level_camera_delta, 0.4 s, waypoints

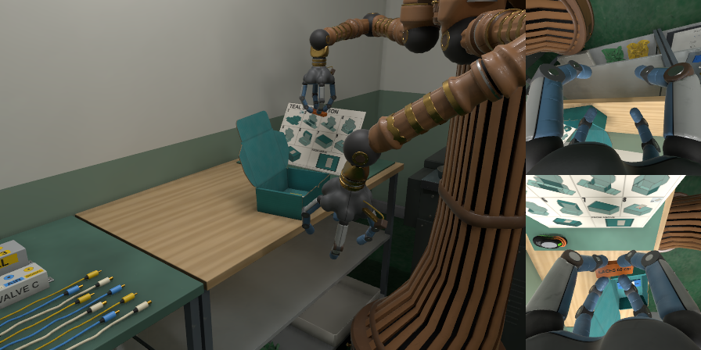R 229 340 1818, 0 100 1, 10 1 -99, 37, tips 0 -27 178, 25 -2 177, -2 29 177, -30 3 177. L 183 512 1001, -10 92 38, -20 36 -91, 109, tips 0 64 179, 64 0 179, 0 -64 179, -65 0 179. Base. Camera 642, 0 33 94, 100 1 0

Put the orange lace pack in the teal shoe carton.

R450562369499492500485t499509496i493509497m509493497r512488494 L500500500500500500501t500500500i500500500m500500500r500500500 B500500500
